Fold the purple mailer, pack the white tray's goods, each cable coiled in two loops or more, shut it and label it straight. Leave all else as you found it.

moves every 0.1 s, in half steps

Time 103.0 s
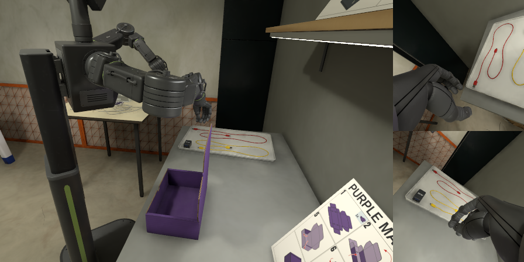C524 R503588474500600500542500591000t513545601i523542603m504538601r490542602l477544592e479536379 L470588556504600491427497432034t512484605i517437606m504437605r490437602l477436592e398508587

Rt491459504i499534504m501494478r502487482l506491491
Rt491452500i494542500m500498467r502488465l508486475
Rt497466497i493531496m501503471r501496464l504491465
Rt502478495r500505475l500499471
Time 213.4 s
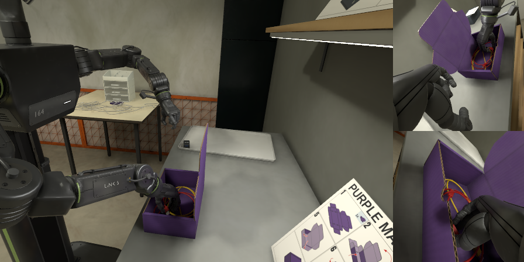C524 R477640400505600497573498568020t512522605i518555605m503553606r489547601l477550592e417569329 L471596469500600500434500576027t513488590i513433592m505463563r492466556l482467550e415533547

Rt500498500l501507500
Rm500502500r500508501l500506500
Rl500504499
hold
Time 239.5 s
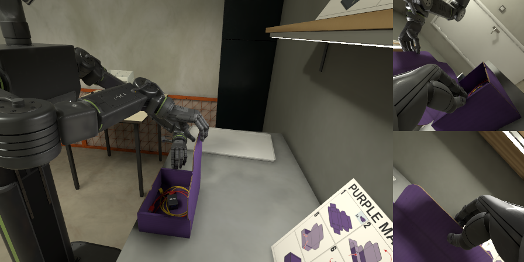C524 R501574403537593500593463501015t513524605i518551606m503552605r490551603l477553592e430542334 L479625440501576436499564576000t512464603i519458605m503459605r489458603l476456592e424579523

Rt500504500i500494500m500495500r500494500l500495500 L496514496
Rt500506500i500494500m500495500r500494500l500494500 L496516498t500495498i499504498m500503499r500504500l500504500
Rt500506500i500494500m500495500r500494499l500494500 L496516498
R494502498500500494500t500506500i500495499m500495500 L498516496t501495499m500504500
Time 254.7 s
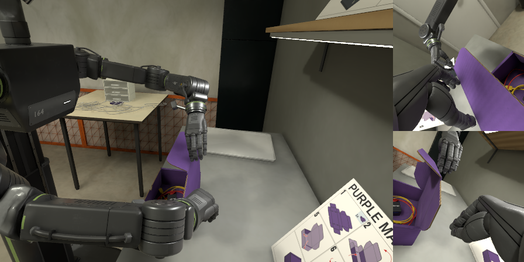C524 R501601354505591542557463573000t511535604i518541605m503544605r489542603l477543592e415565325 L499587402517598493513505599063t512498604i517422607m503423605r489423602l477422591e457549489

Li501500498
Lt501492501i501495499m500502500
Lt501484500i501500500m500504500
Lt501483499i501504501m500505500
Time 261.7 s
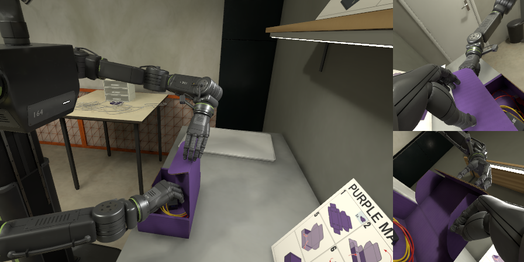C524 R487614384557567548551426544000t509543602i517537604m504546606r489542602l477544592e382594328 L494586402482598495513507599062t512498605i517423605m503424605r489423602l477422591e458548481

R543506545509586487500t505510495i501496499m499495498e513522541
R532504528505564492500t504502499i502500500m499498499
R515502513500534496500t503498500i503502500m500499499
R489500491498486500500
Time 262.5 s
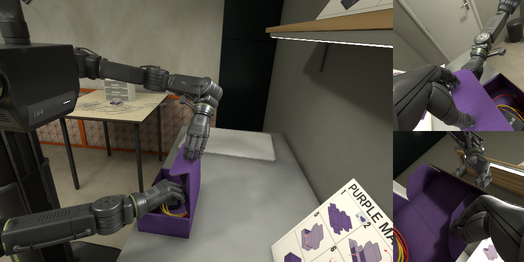C524 R487614383559566546552425541000t510539602i519538604m503546605r489542602l477544592e380596330 L494586402482598496513506599061t511497605i517424605m504422605r489423602l477423591e458548481

R493474405476430524500 L502452502500500480500t501493500i500506500m500509500l500508501e504460524
R466476419470436524500 L504438500497500456500t501486499i500506500m500503499r500504500l500503500
R424488444470438520500m500499500 L504436500495500435500t502473496i500513499m500506499r500504500l500502500
R409516487483442511500 L498454502494500443500t503465490i500519497m500510498r500504500l500502500
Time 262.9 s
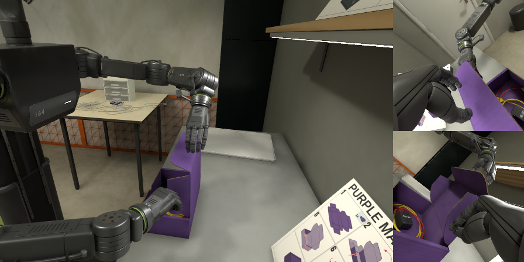C524 R481612371532579553539438568000t510539602i519538604m503546605r489542602l477544592e387585321 L497579402501600496514504599037t513481604i517434605m503430605r489431602l477430592e458542487

R418544522500450502500 Lt500506501i501500500m500504500
R449564538510464499500t501501500 L498488502i500493501m500500501
R475572538512478497500i501503501
R490564527510488499500m500498499
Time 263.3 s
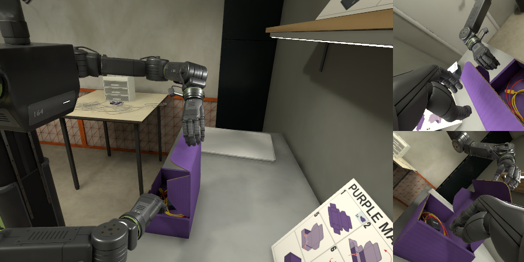C524 R471620375519578560524437574000t510539602i519539604m503546606r489542602l477544592e387588324 L497576402516598494515504599037t513485605i518435605m503434605r489434602l477432592e458539491

R493550517
R493530510
hold
R496512504498500500500i501500500r500496500l500496500
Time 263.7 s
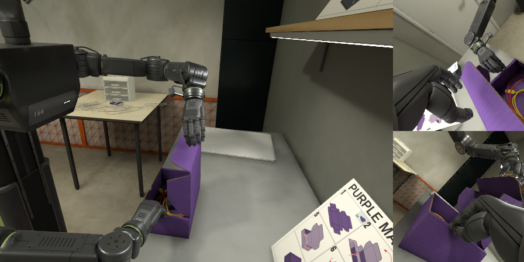C524 R470625376518576563521435573000t510539602i520541605m503546606r489542602l477544592e389590327 L497576402517598494515504599040t513487605i517435605m503434605r489434602l477432592e458539491

Rt501501500
hold
Rt501501500i500499500
Ri499499500l500499500 L496494496496502500500
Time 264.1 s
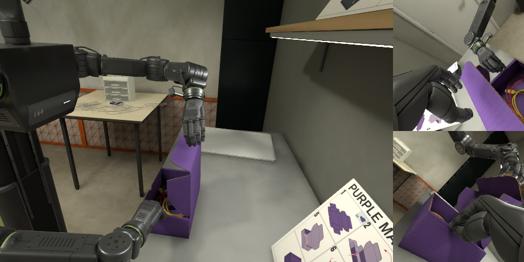C524 R471625376519576562521435573000t510540602i520541605m503547606r489538602l477540592e389590327 L497576402516598494515504599040t513487605i517435605m503434605r489434602l477432592e458540491

Rt501501500 L482468469474506504500
L467438437447508510500
Rt501501500 L464408419425506514500
L470390416414500518500
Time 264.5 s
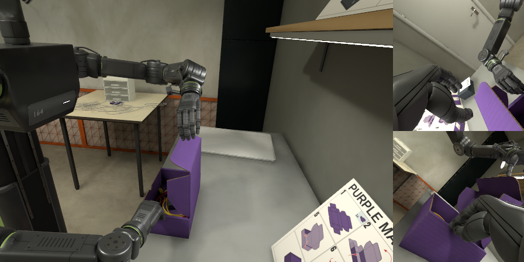C524 R470625376518576562521435573000t510540603i520542605m503547606r489538602l477540592e389590327 L492566391511594467517531593040t513487605i517435605m503434605r489434602l477432592e457543490

Ri499498499 L485376427410488517500
Rt501501500 L505372440412476521500
L529376460418462524500
L548390478428452527500
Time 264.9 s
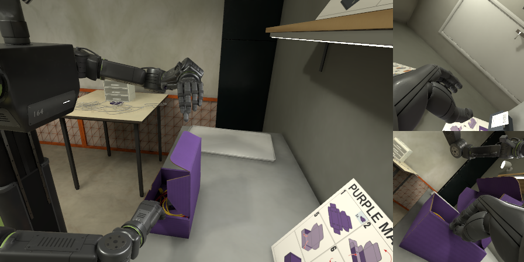C524 R470625376518576562521435573000t510540603i519541605m503547606r489538602l477540592e389590327 L493546380509571430500571571040t513487605i517435605m503434605r489434602l477432592e456551489

L557418494446450528500
L556444506460452527500e506436531
L551462510470456526500
L551480518480456529500e502312522
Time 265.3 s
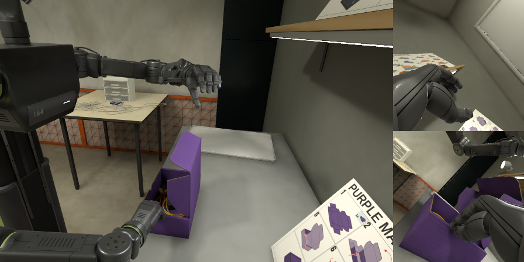C524 R470625376518576562521435573000t510540603i519541605m503547606r489538602l477540592e389590327 L502537379519556420472582551040t513487605i517435605m503434605r489434602l477432592e457543492

L560496533488452531500e490304505
L570516549497444538500e481330489
L574544562510438547500e476360474
L561572569522438556500e471376464
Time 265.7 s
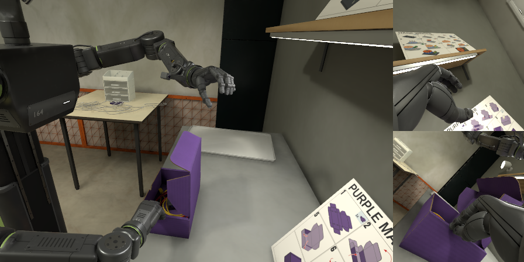C524 R470625376518576562521435573000t510540603i519541605m503547606r489538602l477540592e389590327 L512540385527560425442573537040t513487605i517435605m503434605r489434602l477432592e455516492

L537600573535444563500e466382451
L511614573545452568500e461386435
L487602563543466561500e461400433
L472582552538478551500e461416431
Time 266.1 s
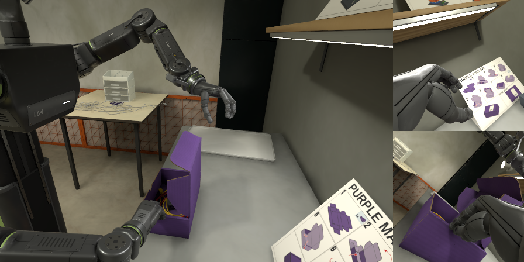C524 R470625376518576562521435573000t510540603i519541605m503547606r489538602l477540592e389590327 L514557396519582446414540532040t513487605i517435605m503434605r489434602l477432592e450499485

L465568543533486543500e467436437
L463562537531492538500e476458450
L457556535529496538500e484474469
L451552532527500538500e493490489
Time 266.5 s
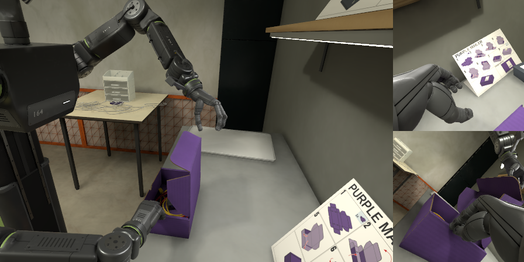C524 R470625376518576562521435573000t510540603i519541605m503547606r489538602l477540592e389590327 L508567403503592462406516532040t513487605i517435605m503434605r489434602l477432592e446491478

L444548530527504538500e507512517
L442546530525506538500e517530535
L452536522518506529500e519534538
L469520514511504519500e514526527
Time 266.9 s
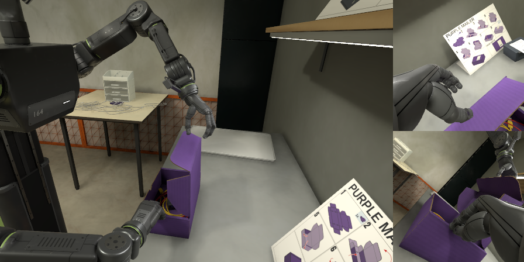C524 R470625376518576562521435573000t510540603i519541605m503547606r489538602l477540592e389590327 L500574407486595474406495534040t513487605i517435605m503434605r489434602l477432592e447493481

L485508507
hold
hold
hold
hold
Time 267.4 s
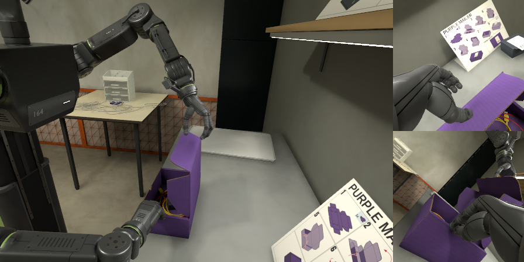C524 R470625376518576562521435573000t510540603i519541605m503547606r489538602l477540592e389590327 L498574407483595475406493534040t513487605i517435605m503434605r489434602l477432592e448495483

hold
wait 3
L496532504e512520501
L492564505e522540502
L479582506498500498500e525552512
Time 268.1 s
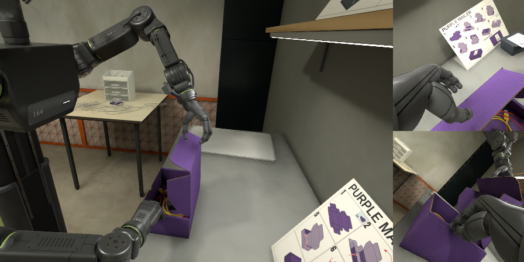C524 R470625376518576562521435573000t510540603i519541605m503547606r489538602l477540592e389590327 L498580408483595475406493534040t513487605i517435605m503434605r489434602l477432592e449497483

L465582507498500494500e526564526
L447572510495500488500e526580550
L433566511492500475500t499499500e524602574
L421562514485500457500e519640600
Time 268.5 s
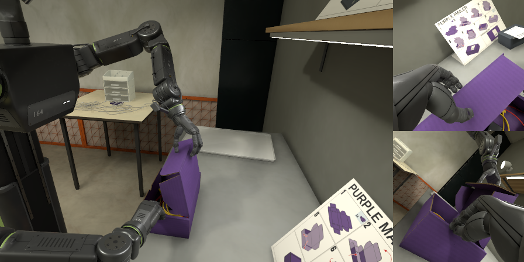C524 R470625376518576562521435573000t510540603i519541605m503547606r489538602l477540592e389590327 L489592409490596474406500535040t514487605i517435605m503434605r489434602l477432592e454508490

Re504498498 L410558517477500438500
L406560517468500421500
L405564515462500413500t498499500
L407576511461502411500e461726539
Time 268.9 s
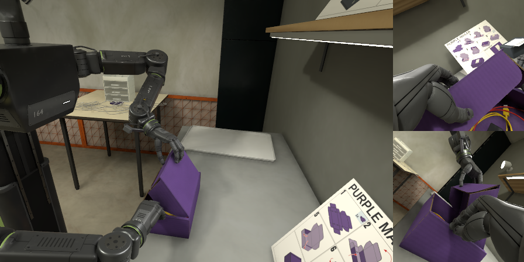C524 R470625376518576562521435573000t510540603i519541605m503547606r489538602l477540592e389590326 L477602412529588461415542533042t513488605i517433605m503434605r489434602l477432592e455535503

L413588511460502413500i500502500e436732525
Rt502502499 L431574511469502433500e435682517
L453548508481500458500i501503500
Lt499498499m500502499
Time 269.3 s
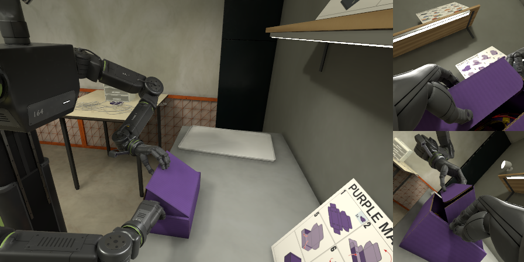C524 R470625376518576562521435573000t510540602i519541605m503547606r489538602l477540592e389590326 L468611412555566449435572524044t512489605i518432606m503433606r489434602l477432592e446565506

Rt502502500 Lt499497499i500504499
Lt500496499i500505499m500503499
hold
Lt500496500
Lt500496500i500504500
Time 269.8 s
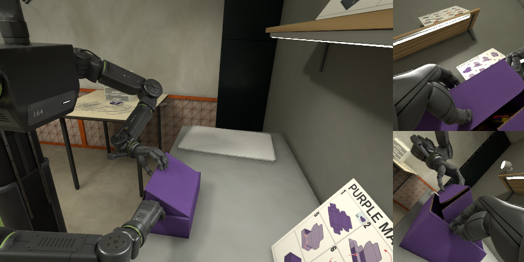C524 R470625376518576562521435573000t510540603i519541605m503547606r489538602l477540592e389590326 L467612412556565448436573523042t512488604i518434605m503434605r489434602l477432592e445567506

hold
Lt500495500
Li499505500m500503500
hold
Lt500495500
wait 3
Lm500501500
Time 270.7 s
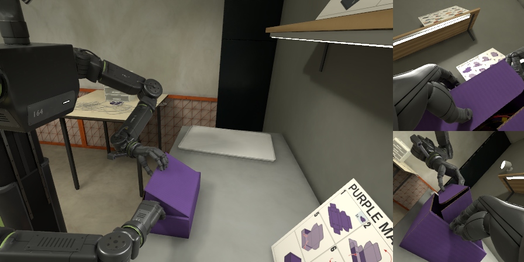C524 R470625376518576562521435573000t510540603i519541605m503547606r489538602l477540592e389590326 L467612412556565448436573523039t513487604i518435605m503435605r489434602l477432592e445567506

Li500503500
hold
Lt500495499
Li501503499
hold
hold
Lt500496500
hold
Li499503500
hold
hold
Lt500497500m501500500
hold
Lm501500499
hold
Lt499497500m499500500
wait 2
Lt499498499i500502499
Rt501501499
hold
Li500502500
Lt499498500
L496512502497500492500e488522501
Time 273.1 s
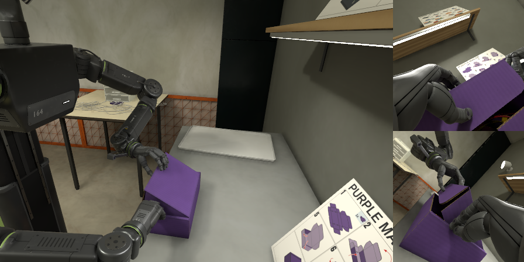C524 R470625376518576562521435573000t510540602i519541605m503547606r489538602l477540592e389590326 L467612412556565448436573523039t513486604i518434605m503434605r489434602l477432592e445567506

L490532503492500477500e468556498
L480546502492498473500t499503500i500498500m500496500r500496500l500496500e452576496
L474550504501492484500t499504500i500497500e448576498
L471544506514488501500t499506500i500495501m500495500r500495500l500496500e451560506
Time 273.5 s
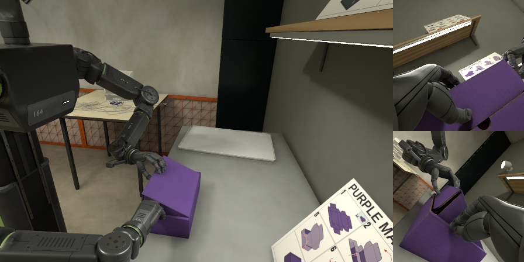C524 R470625376518576562521435573000t510540602i519541605m503547606r489538602l477540592e389590326 L465617413563557448444580520044t512488604i518432605m503431605r489431602l477429592e440576506

L473538508529490516500t499507500i500495501m500496500r500496500l500497500e457542517
Rt502502500 L477536510536496523500t500505500i500496500m500497500r500496500l500497500e462528521
L479542512538502523500t500511501i500498500e468520522
L481546511533504519500t499517501i500499500e477516514
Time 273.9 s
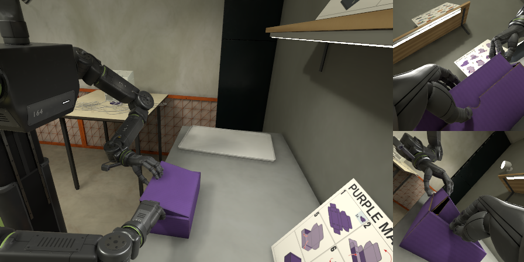C524 R470625376518576562521435573000t510540603i519542605m503547606r489538602l477540592e389590326 L461624414559571461436571531053t512491605i518425605m503425605r489426602l477425592e433582508

L487542507525504514500t500506500
L492534505517502511500t500500499i500502500
L494526504t500498500
Li500503500m501502500
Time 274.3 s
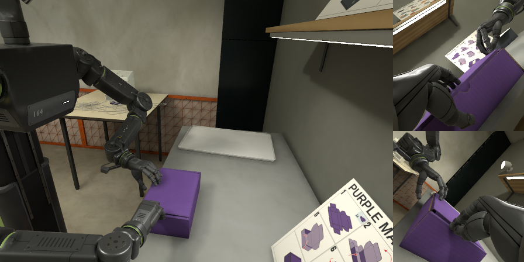C524 R470625376518576562521435573000t510540603i519542605m503547606r489538602l477540592e389590326 L459629415554578468432562539060t512496604i518423605m503423605r489426602l477425592e432583509

Lm501504500
L500508502i500505500m501506500
Li499506500m501507500
Li499507500m501508500
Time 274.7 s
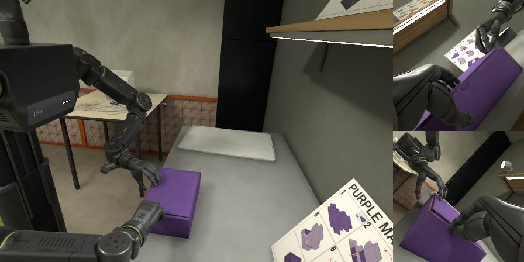C524 R470625376518576562521435573000t510540603i519542605m503547606r489538602l477540592e389590327 L459630415554578469432562539060t512495605i517423605m503422605r489425602l477425592e431584509

Li500508500m501509500
Li500508500m501510500
Li500509500
Lm501511500r501501500
Li500509501m500512500r500501500
hold
Li500509501m500513500
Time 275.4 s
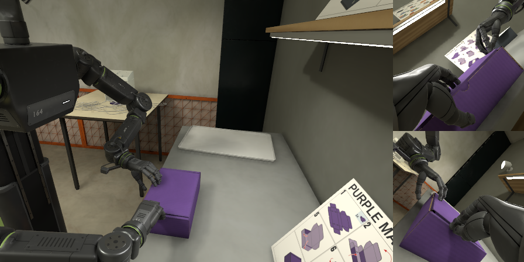C524 R470625376518576562521435573000t510540603i519542605m503547606r489538602l477540592e389590327 L459630415554578469433563539059t512495605i518424605m503423605r489426602l477425592e431584509

Li500510500m501513499
Lm501513499
Lm501514499
Li499510500m501514498
hold
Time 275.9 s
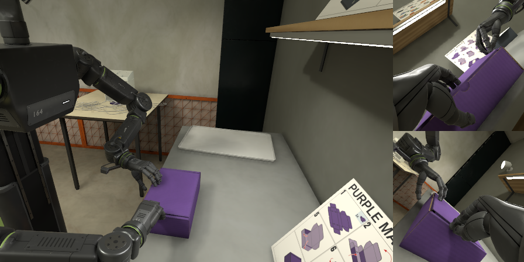C524 R470625376518576562521435573000t510540603i519542605m503547606r489538602l477540592e389590327 L460630415554578469433563539057t512495605i517426605m503424605r489426602l477425592e431584509

Lm500515498
Li500510500
Lm501515498
Lm501516498
hold
hold
Li500510500m501517498
Lm501517497
hold
Lm501517497
Lm500517497
Lm500518497
hold
hold
Lm501518497
hold
Lm501519497
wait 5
Lm500519497
hold
hold
Li499509499m501520496
hold
hold
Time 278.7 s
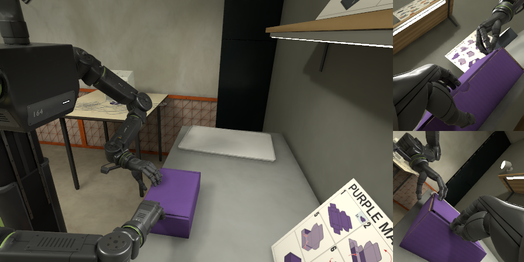C524 R470625376518576562521435573000t510540603i519542605m503547606r489538602l477540592e389590326 L460629415554578469433563539056t512495605i517427605m504426605r489426602l477425592e432584509

Li500508500
hold
Li500507500
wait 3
Li500506501
hold
hold
Lm500520497
Rt501501499
Li500506500
hold
hold
R490484499 L498506504m501520496
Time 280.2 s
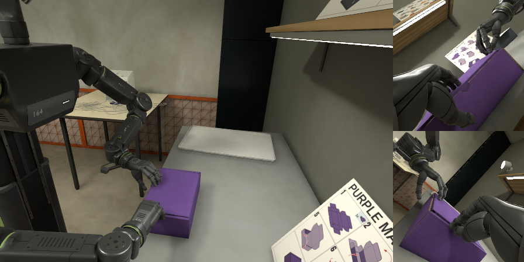C524 R470625376518576562521435573000t510540602i519541605m503547606r489538602l477540592e389590327 L460629415554578468433563539056t512495605i517427606m503426605r489426602l477425592e432584509

R477448488 L498500504i501505499
R464412477 L496488504
R456390471t502501499r500504500l500504500 L492472503i500504500m500516498r500501500e489502513
R462408477 L490444505502502502500t500496500i500498500m500502500r500505500l500504500
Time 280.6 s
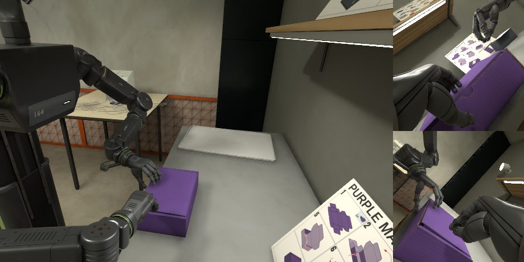C524 R465613373519577561522436574000t510539602i519540605m503546606r489540602l477541592e383586320 L459627415553579469432562540048t512495605i518431605m504438604r489427602l477425592e431583510

R475442488i500501500 L489416507502504502500m500492501l500504500
L504414524508524507500t500496500i500496500m500489501r500505500l500503500
L523434544515548511500t500496500r500505500l500499499
L539456563521568518500t500496500r500505500l499498498e514356605
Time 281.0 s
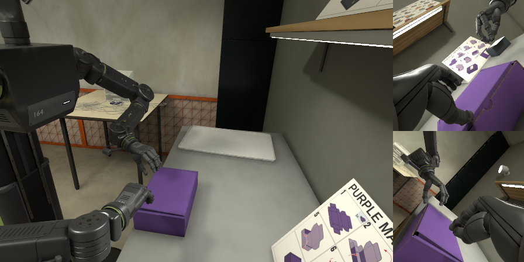C524 R463608371518577562522436573000t510538602i519539604m503546605r489542602l477544592e380583316 L460615419545582466437556553050t512490605i518427605m504428605r489434602l478432593e432576518

L549470574523580520500t500496500r500505500l499494498e509340599
Rt501501500i501502501 L552472580522586522500t500496500r500505500l499494498e513334571
L554472578522586524500t500496500r500505500l500495499
L545472564517566519500t500496500r500505500
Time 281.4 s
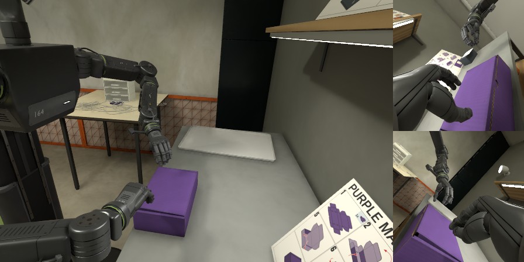C524 R463608372518577562522436573000t510539602i520541605m503546605r489542602l477544592e380583316 L467612430519591463464541584046t513485605i518427605m504427605r489440602l477425591e435551530

L531476542509540513500t500496500r500505500
Rt501501500 L516486523t500496500r500505500
Ri500499500 Lt500496500r500505500
L500498504502502500500t500496500r500505500
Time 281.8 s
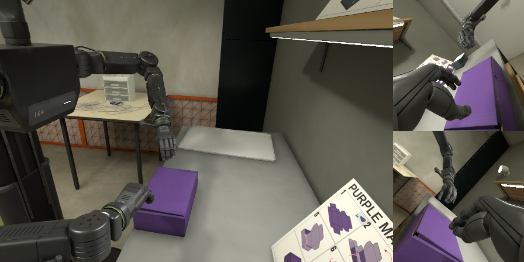C524 R463608372518577562521436573000t510539602i520541605m503546605r489542602l477544592e380583316 L470610434511593463473538589041t513481605i518427605m504427605r489446602l477425591e437539530

Lt500496500r500505500
Rt502502500 Lt500496500r500505500
Lt500496500r500505500
Ri499500500 Lt500496500r500506500
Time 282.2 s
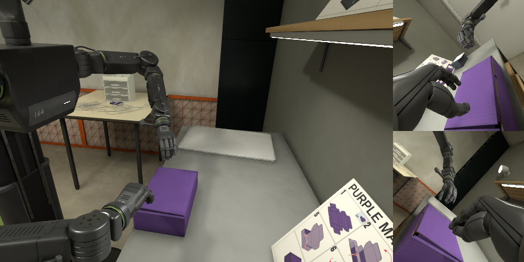C524 R463608372518577562522436573000t510539603i520541605m503546605r489542602l477544592e380583316 L470610434511593464473537589036t513476605i518427605m504427605r489452602l477425591e438539530

Lt500497500r500506500
L496500500t500496500
Lt500496500
Lt500496500
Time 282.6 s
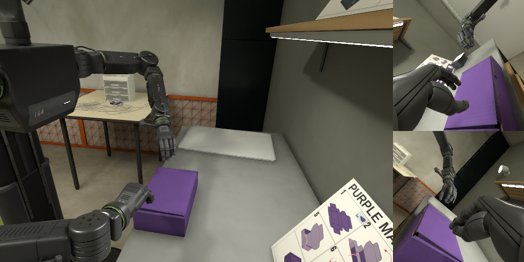C524 R463608372518577562521436573000t510539603i519542605m503546605r489542602l477544592e380583316 L470610434511593464473537589032t513472605i518427605m504427605r489457602l477425591e438539530

Lt500496500r500501500
Lt500496500
Lt500496500
Lt499496500
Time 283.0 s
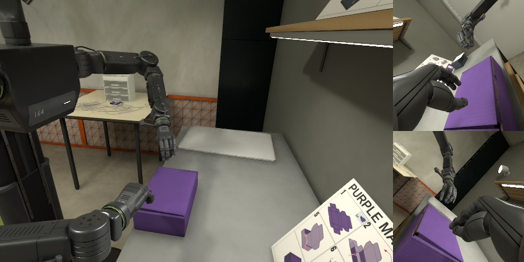C524 R463608372518577562522436573000t510539603i519542605m503546605r489542602l477544592e380583316 L470610434511593464473537589027t513467605i518427605m504427605r489458602l477425591e438539530

Lt500497499i500501500r500495500l500501500
Rt501501499 Lt501490496i500507500m500504500r500475500l500502500
Rt501496501i501505501m500501500r500499499 Lt502481491i499513499m500507499r500477500l500502501
Rt500482503i503520503m500509502r502493493l501499499 Lt503478488i499515499m500508499l500503501
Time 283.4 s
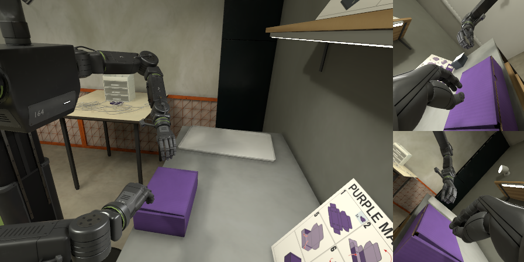C524 R463608372518577562522436573000t510537603i520544606m503547606r490541602l477544592e380583316 L470610434511593464473537589006t514453599i517436605m504432604r489437603l477426592e438539530

Rt501468504i503537502m500526503r503486476l507489487 Lt502484491i500511498m500507499r500496499l500502500
R498498500t501458500i503539498m502534501r502490462l508485471 Lt501492496i500507499m500505500r500501500l500499500
Rt501467498i500525497m502532498r501499465l504493464 Lt500495499i500506499m500504500r500502500l500499500
Rt501480496i498514496r500505481l499500475 Li500507499r500502500
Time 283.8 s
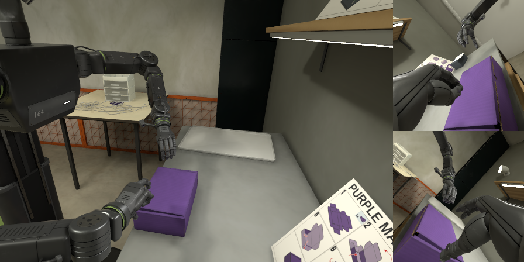C524 R463608372518577562522436573078t511494605i522585606m504584607r492531560l484530559e380583316 L470610434511593464473537589000t515445596i518440605m504439604r489436602l477427592e438539530

Ri498506498m501510498r499503495l499503488 Lt500495497i500508498m500503499r500503500l501500500
Rl499502495 Lt501495497i500509498m500503500r500503500l500499500
Rt501499500i499501500r500500499 Lr500503500
Lt498519509i500501501m499499502r500503500l500501500
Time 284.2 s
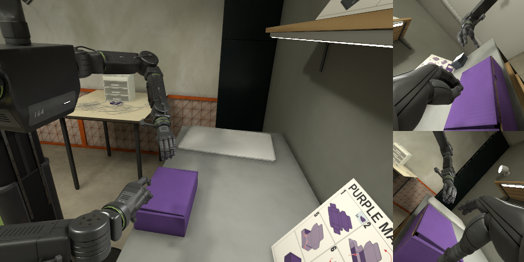C524 R463608372518577562521436573081t512490603i520590604m505590606r492532557l482533551e380583316 L470610434511593464473537589000t515445597i518441605m504442604r489440602l477426592e438539530

Rr500502498 Lt498518508i500503501m499502501r500505500l500503500
Li500504501m500504501r500505500
Rr500501499 Li500505500m500505500r500505500l500503499
Li500507500m500505500r500505500l500503499
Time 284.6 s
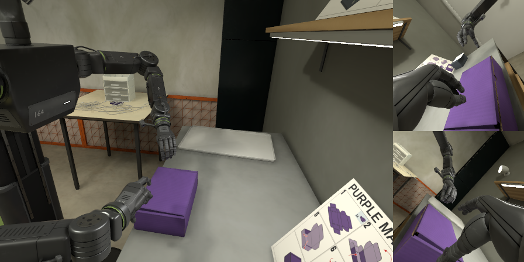C524 R463608372518577562522436573081t513489603i520589604m505590606r492534556l482533550e380583316 L470610434511593464473537589004t513462604i518446606m503445605r489446602l477431592e438539530

R498500498t500502501i500498501m500498500 Lt500501500i500507499m500505500r500505500l500503500
R506504480502516496500t500507501i500493501m500493499 Li500506500m500505500r500505500l500505500
R513510455503534492500t500511501i500488501m500488500 L498500500i500506500m500505500r500506500l500505500
R521514435505550490500t500512501i500488500m500488500e448502492 L490522501i500505500m500505500r500506500l500504500
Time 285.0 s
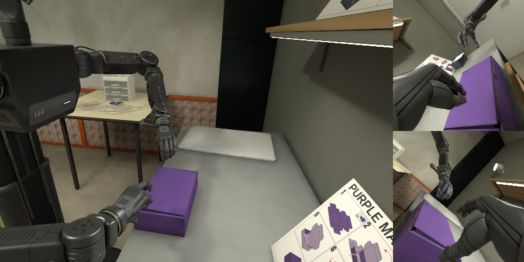C524 R465609368526575560527434570069t513498605i520579606m505580605r492534556l482533550e378584316 L470610434511593464473538589000t513463604i518453606m503452605r489453602l477437592e438539530

R526516426505558488500t500512500i500489500m500488500 L482548505i500506499m500505500r500506500l500505500
R528516422505560486500t500512500i500489500m500488500 L477568506m500505500l500505500
R528518422505562486500t500512500i500488500m500488500 L479570508t501496499i499504499m500501500l500507500
R530518422505562486500t500512500i500489500m500488500 L485564507t502486495i499507497m500502498l500511500
